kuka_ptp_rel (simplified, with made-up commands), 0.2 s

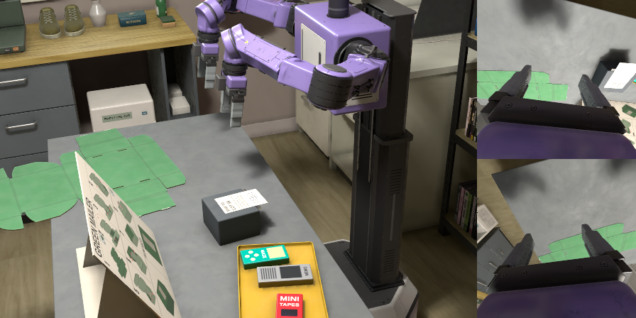R joints 105 52 90 122 -46 -113 107, 430 -152 199, 14 0 -99, 0 100 0, 94. L joints 105 51 89 122 -47 -112 108, 429 148 198, 14 0 -99, 0 100 0, 94. Torso joints 722. Base. Camera 808 1725 923, -22 -86 -47, -96 27 -5

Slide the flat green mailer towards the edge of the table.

R: PTP_REL {A1 -4.85, A2 -0.86, A3 0.23, A4 -6.11, A5 -6.23, A6 3.40, A7 -8.45}
L: PTP_REL {A1 -4.06, A2 -4.01, A3 -1.12, A4 -6.11, A5 -6.80, A6 3.88, A7 -2.14}
SET_base({forward 0.0, left 0.0, turn_left -0.05})
